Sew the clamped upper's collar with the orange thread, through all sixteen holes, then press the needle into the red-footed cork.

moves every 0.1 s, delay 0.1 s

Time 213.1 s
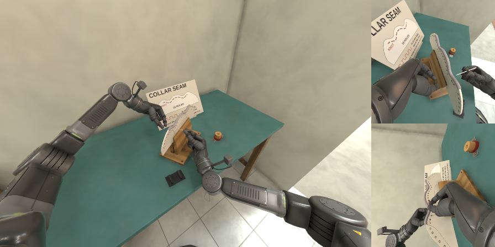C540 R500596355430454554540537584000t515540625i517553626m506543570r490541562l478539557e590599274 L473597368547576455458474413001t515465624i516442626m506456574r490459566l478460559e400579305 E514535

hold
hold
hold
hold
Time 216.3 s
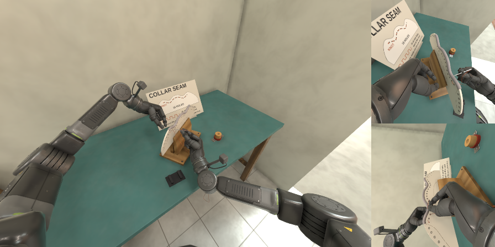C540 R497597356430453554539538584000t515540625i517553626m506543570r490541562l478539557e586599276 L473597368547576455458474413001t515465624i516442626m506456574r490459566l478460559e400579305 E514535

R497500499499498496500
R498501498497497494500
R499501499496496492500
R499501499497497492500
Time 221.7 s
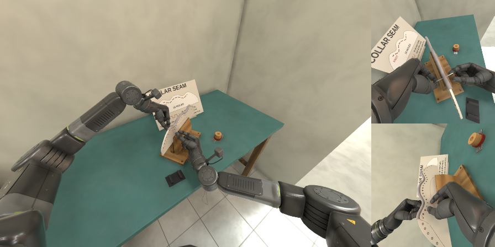C540 R492601357420468551539537584001t515535624i516559626m506543575r490540566l479539560e588594279 L477597365526593476457489410000t515461625i516448626m506456571r490460563l479460557e400577306 E514535

R504504496 L495501500509500499500
L498500500506500499500t500498500i500502500
R502500498 Lt500501500i500499500
L500499499
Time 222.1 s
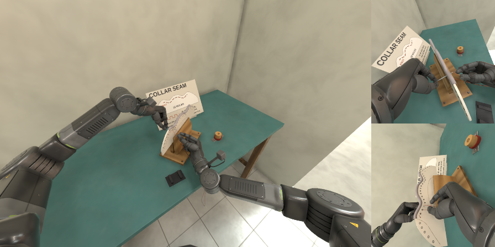C540 R494602355420468551539537584001t515536624i516559626m506543575r490540566l479539560e589595278 L475598366528595488457501410000t515462625i516448626m506456571r490460563l479460557e395578301 E514535

Lt500501499i499497500
Lt500501500i499496501
Lt500503500i499494501
Lt500504500i499490500m500500501r500500501l500500501
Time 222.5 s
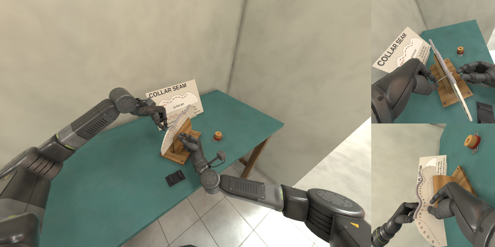C540 R494602355420468551539537584001t515536624i516559626m506543575r490540566l479539560e589595278 L475598367528595489456502410000t515464625i517449626m506456571r490460563l479460557e395578301 E514535

Lt500502500i499493500m500500502r500500502l500500502
Lt500499500i500496499m500500503
Li500499500r500500502
L505498497502500504500l500500501e502495504
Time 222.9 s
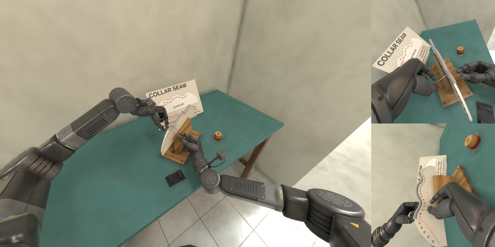C540 R494602355420468551539537584001t515536624i516559626m506543575r490540566l479539560e589595278 L475598367528595489456502410003t515467625i516441626m506456573r490460564l479461558e395578301 E514535

L512496494504500509500
L516495492506500512500
L516495492506499512500
L512497493505499509500
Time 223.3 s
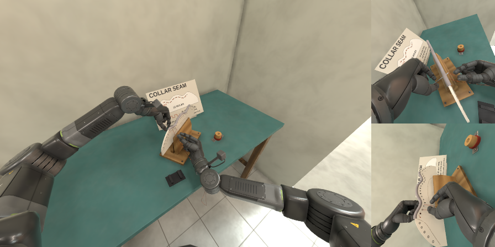C540 R494602355420468551539537584001t515536624i516559626m506543575r490540566l479539560e589595278 L478598365519598493456502410002t515465625i516441626m506456574r490460566l478461559e397576304 E514535

L508497495503500506500
L504498497502500504500
hold
hold
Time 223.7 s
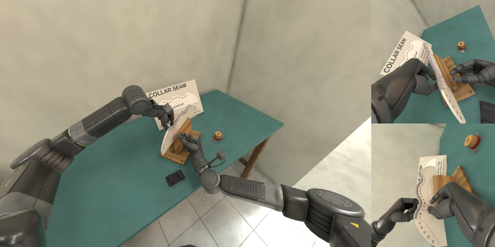C540 R494602355420468551539537584001t515536624i516559626m506543575r490540566l479539560e589595278 L481597364509600498457502410002t515465625i516441626m506456574r490460566l478461559e401575307 E514535

hold
hold
hold
hold
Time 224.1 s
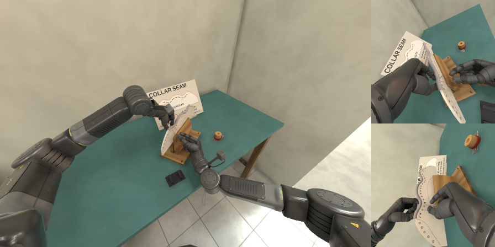C540 R494602355420468551539537584001t515536624i516559626m506543575r490540566l479539560e589595278 L481597364508600498457502410002t515465625i516441626m506456574r490460566l478461559e401575307 E514535

hold
hold
hold
hold
